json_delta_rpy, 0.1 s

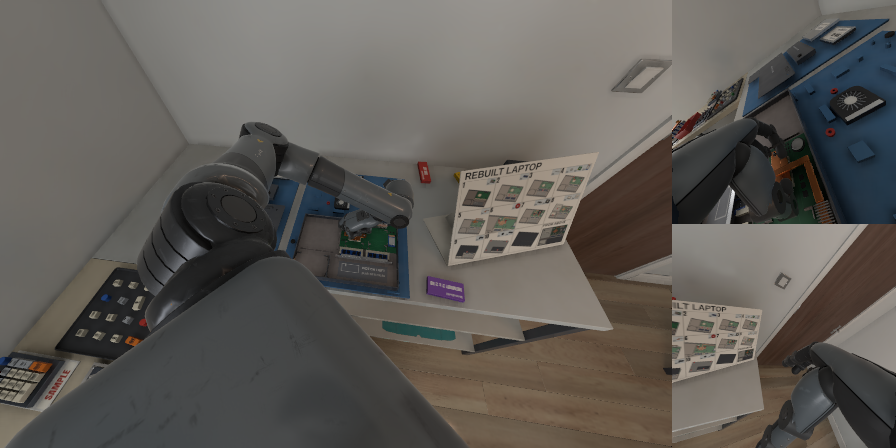R 581 -242 430, 0 0 -100, 100 0 0, 96, tips 17 -13 122, 29 106 123, 6 107 125, -18 107 121. L 427 315 25, 3 0 -100, 77 -63 2, 16, tips 17 -23 108, 26 -67 109, 6 -45 63, -13 -42 57. Base. Head 48 55. Camera 98 53 661, 39 43 -82, 74 -68 0

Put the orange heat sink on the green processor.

{"left": {"position": {"x": 0.8, "y": -0.7, "z": -0.3}, "grip": 0.16, "thumb": {"thumb_x": 0.0, "thumb_y": 3.0, "thumb_z": 1.0}, "index": {"index_x": 0.0, "index_y": -3.0, "index_z": 0.9}}}
